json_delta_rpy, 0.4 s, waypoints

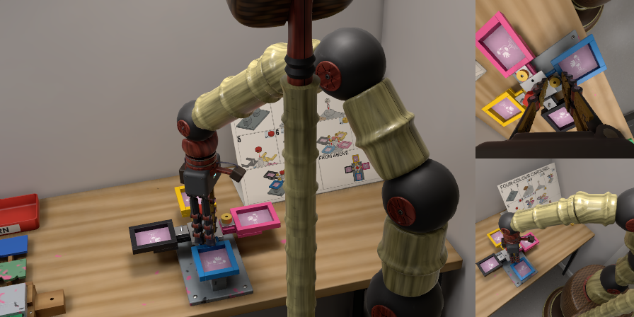R 399 319 106, 0 0 -100, -91 41 0, 32. Camera -799 341 1059, 84 -7 -54, -11 -99 -5

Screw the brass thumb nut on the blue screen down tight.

{"arm": {"position": {"x": -0.1, "y": 0.1, "z": 0.8}, "rotation": {"roll": -0.1, "pitch": 0.0, "yaw": -26.0}, "grip": 0.14}}
